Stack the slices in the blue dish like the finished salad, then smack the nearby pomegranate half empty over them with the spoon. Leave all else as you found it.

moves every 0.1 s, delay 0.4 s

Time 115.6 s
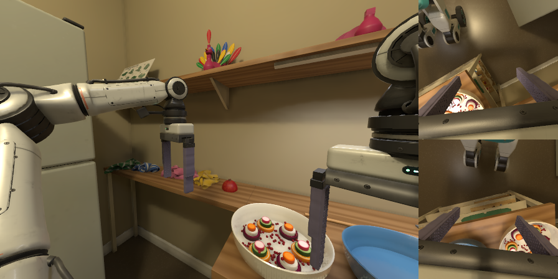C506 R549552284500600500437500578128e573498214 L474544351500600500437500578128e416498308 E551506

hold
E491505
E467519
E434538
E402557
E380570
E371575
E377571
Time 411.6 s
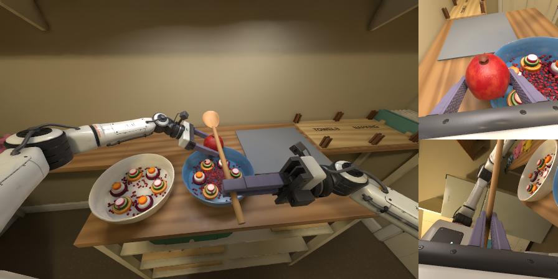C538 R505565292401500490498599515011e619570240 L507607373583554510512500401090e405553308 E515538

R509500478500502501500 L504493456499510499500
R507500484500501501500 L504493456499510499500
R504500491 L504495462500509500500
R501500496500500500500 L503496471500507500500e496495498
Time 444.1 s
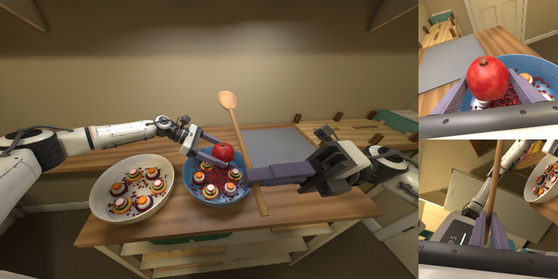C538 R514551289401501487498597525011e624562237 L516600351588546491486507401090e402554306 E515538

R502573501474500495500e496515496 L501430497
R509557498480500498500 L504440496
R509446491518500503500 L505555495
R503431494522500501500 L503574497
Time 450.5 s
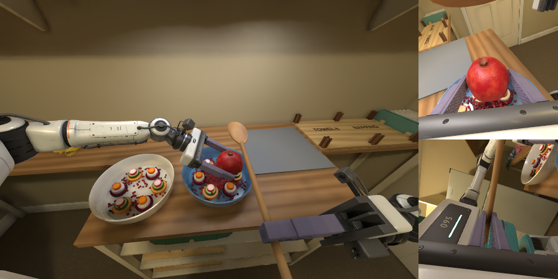C538 R520566271400499490497599515011e630561216 L519594332586550492486508401090e396544304 E515538

R489432494514498501500 L500529500501500497500
R493476495499498499500 L499488499
R504564502474499497500e499504501 L497419498e490459495
R510592503468500498500e494524498 L498404497e491449495
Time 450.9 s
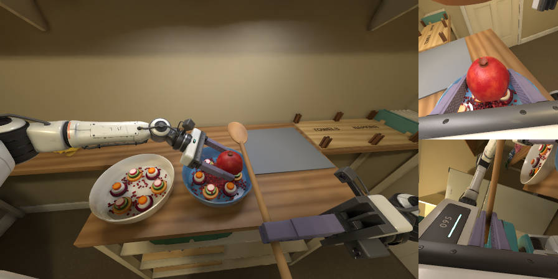C538 R520566271401500490498599516011e630561217 L519594332586550491486507401090e396544304 E515538

R503509497498500500500e499509494 L498492496e497494498
R493418492525501501500e506478497 L498581498e503544501
R490438493517501499500 L496564497e500539499
R495536498486500497500 L495466496e491490494
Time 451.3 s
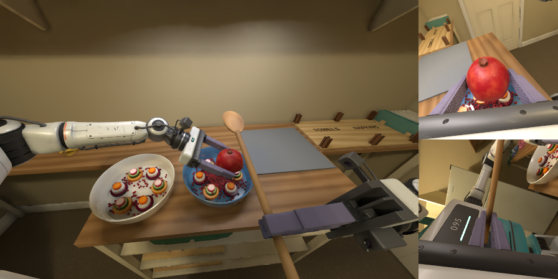C538 R519563271401500487499600508011e630559219 L519584332588547492487509401090e394541303 E515538

R501593502467500496500 L496405497
R502528497489499499500 L497473496
R500431494521500502500 L498569499
R497423495524501501500 L496580497
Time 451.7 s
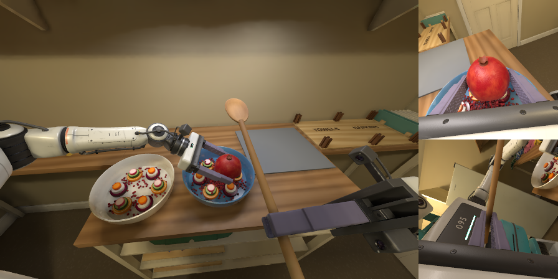C538 R517552269401501488498598522011e631557217 L518596330588546491486508401090e394548301 E515538

R492513497494500498500e499501502 L495489497e493493497
R491591501468500497500e491527508 L496408498e491454495
R497547499484500499500 L496453497e493476496
R505446496517500502500 L497553498e501524500
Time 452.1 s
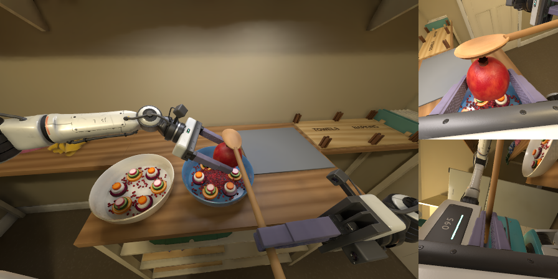C538 R517559269401499487497599514012e630560218 L516588330587548492486509401090e391545301 E515538

R507409497530501502500 L496598498e505548501
R498478497513500500500 L497549498e501523499
R492548500494500499500 L499490498
R493546499491499500500 L499480500
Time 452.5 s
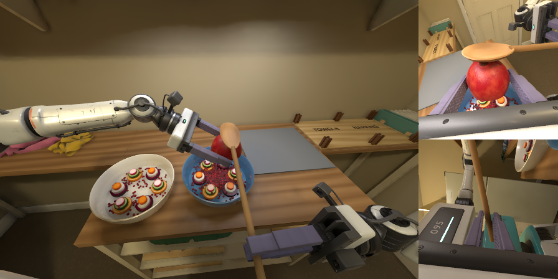C538 R514572268401498487498600500018e628564219 L514576329587549493486509401090e389538299 E515538

R497515499
L499500500
hold
R500490499503500500500 L501504499500500499500
